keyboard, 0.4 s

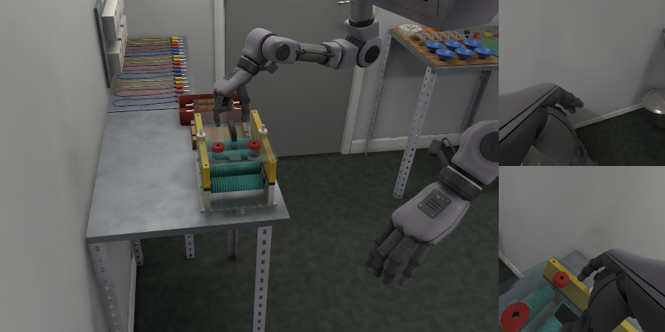R -37 621 1095, 2 98 -19, -90 -6 -42, 43, tips 15 7 124, 24 87 126, 5 43 75, -11 40 66, -27 37 60. L 269 551 529, 0 100 0, 88 0 47, 96, tips 15 12 123, 26 -105 124, 5 -106 125, -16 -106 122, -40 -102 103. Base. Camera 836, 1 58 81, 100 -2 0

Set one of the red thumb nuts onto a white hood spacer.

R> a6 f3 s11 i2 q11 j1 x10 thumb 0 1 0 index 0 -7 0
